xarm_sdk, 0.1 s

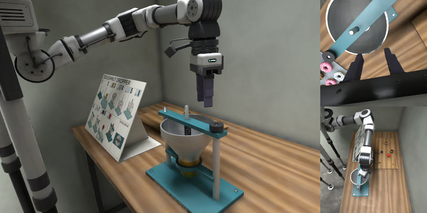R 454 -495 242, -1 0 -100, 69 72 -1, 46. Base. Camera -12 -739 399, 72 62 -31, 63 -77 -8
arm.set_servo_cartesian([453.6, -495.0, 242.4, -179.5, -0.5, 136.2])
arm.set_gripper_position(358)
base.move(0.0, 0.0, 0.0)

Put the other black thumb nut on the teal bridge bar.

arm.set_servo_cartesian([489.1, -460.9, 227.4, -179.5, -0.5, 145.2])
